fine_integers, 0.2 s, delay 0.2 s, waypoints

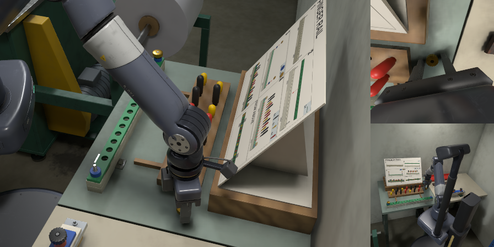R 503 -276 15, 0 0 -100, -2 -100 0, 45. Base. Camera 389 -804 745, 15 72 -67, 99 -16 4
50261,-27622,1525,31385,-241,48,4474,0,0,0

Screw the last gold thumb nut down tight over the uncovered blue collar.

50239,-27615,1535,31388,-242,45,1474,-16,-2,0
